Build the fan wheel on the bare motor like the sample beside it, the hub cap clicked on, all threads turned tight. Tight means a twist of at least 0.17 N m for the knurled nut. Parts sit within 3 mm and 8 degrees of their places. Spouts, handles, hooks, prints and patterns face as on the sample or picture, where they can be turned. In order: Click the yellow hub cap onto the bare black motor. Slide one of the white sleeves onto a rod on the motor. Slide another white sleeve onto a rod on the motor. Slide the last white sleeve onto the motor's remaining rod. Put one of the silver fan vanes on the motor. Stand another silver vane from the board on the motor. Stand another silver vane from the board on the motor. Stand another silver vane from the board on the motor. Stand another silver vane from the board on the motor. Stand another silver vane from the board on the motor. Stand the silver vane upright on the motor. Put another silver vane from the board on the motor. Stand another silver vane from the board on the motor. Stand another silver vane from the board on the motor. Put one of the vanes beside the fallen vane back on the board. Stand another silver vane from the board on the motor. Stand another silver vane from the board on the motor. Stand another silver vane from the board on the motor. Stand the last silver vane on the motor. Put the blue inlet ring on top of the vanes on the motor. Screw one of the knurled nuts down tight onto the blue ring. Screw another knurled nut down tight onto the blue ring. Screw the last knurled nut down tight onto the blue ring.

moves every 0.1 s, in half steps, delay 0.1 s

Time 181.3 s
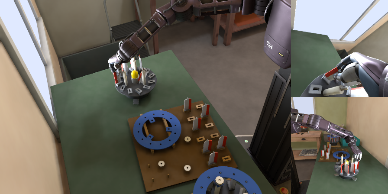C547 R449715485498600500425498566002t513532605i521547606m506546606r491535549l482534545e525646499

R503494500t500496500i500504500m500504500
R501482499t499493499i500507499m500508499r500500501l500500501
R503470497t499495500i500505500m500506500r500498503l500500502
R504460499i499502500m500503500l500500502
R504462499r500499503
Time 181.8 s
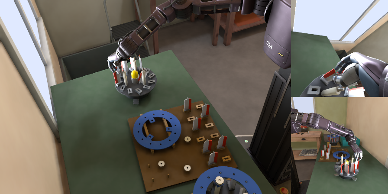C547 R449709485498600500425498566016t513525605i520554605m506553606r491534552l482534547e525643501

R501482499l500500501
R501504499t500501499i500499500r500500502l500500501
Rr500500502l500500501
Rl500500501
R504498499
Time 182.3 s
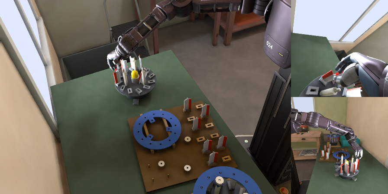C547 R449708485498600500425498566014t513526604i520552605m506553606r491534555l481534548e525643501

hold
hold
Rl501499502
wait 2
Rt500499501i500502501m500499499
Rt500491502i500511502m499494495
Rt500479502i498524502m499484480
Rt500470499i495530499m499485468
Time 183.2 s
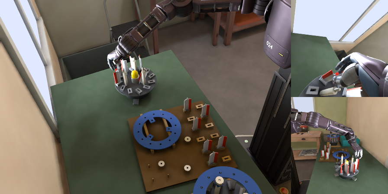C547 R449708485498600500425498566021t512521606i520560607m505548602r491534555l482533550e525643501

Rt500473497i496524496m501491468
Rt500483497i495513496m501499479
hold
Rm500501496
hold
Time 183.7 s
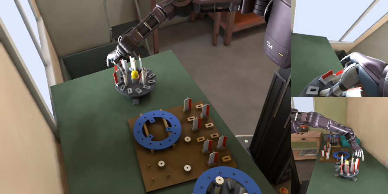C547 R449708485498600500425498566060t512490603i513589604m505537564r491534555l482533550e525643501

hold
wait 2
R513476502500496500500t500505501i499491502
R527456505501492499500t500511501i499482502
R559454515506482494500t500515501i500484501e518448568
R590470525510472490500t500512500i500489500e532446588
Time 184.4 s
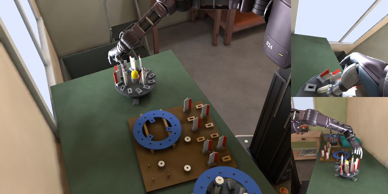C547 R455702487499600502421498561042t513500605i512573606m505537563r491534555l482533550e527636509

R608484529512468489500t500511500i500490500
R607492528512468489500t500512500i500489500
R587504522511474492500t500511500i500495500
R562512513509480495500t500499500i500498500
R532510505504490496500t500504499i501492498m500500499r500500499l500500499
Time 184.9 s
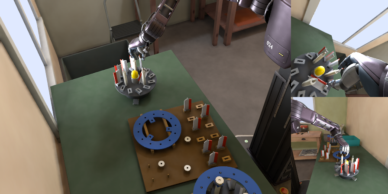C547 R478701494504599512408499539022t513515605i512563606m505537563r491534555l482533550e537631529

R513504502502496496500t500504500i500497500m500500499r500501500l500499500
Rm500499500r500500501
R501500499t500504500i500497500m500500501r500500501
Rt500501500i500501500
Ri500501500
hold
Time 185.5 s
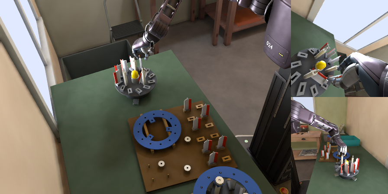C547 R479702494505599513407500538016t513519605i513560605m505537563r492534556l482532550e537631530

hold
hold
hold
R501500499
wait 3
R502498496
R500498492 B500500498
R499498487500498500500 B500500495
R499498482500496500500 B500500492
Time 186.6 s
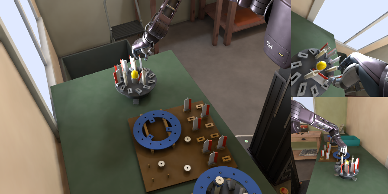C547 R479702494506599513407500538016t513519605i513560605m505537563r492534556l482532550e537632529

R498498477500496500500 B500500489
R496498470501494501500 B500500487
R495498466501494501500 B501500485
R494500462500492500500e486496477 B501500484
R492500457500492500500e484494471 B501500482
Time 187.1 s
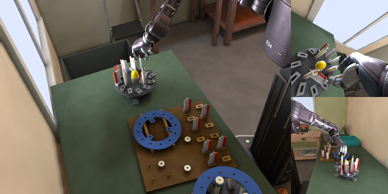C547 R479702494505599513407500538016t513519605i513560605m505537563r492534556l482532550e537631529

R491498453500492500500e484498471 B500500480
R493498452500492500500e484500471 B500500478
R493498449500490500500e481498466 B500500477
R491498447499490501500 B501500477
R490498446499490501500 B501500477
